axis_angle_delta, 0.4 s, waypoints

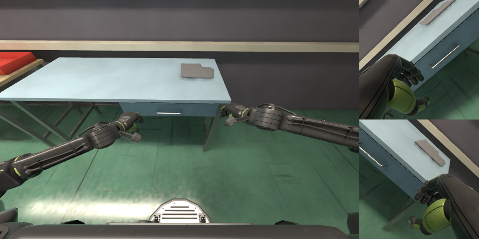R 481 -216 941, 22 9 -97, 96 19 23, 33, tips 15 23 124, 21 71 125, 4 71 125, -13 71 121, -28 73 109. L 474 203 903, 34 -7 -94, -92 18 -35, 32, tips 15 -23 124, 21 -70 125, 4 -70 125, -12 -71 121, -28 -72 109. Base. Head 0 49. Camera 100 0 1378, 66 0 -75, 0 -100 0

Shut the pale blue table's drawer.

done
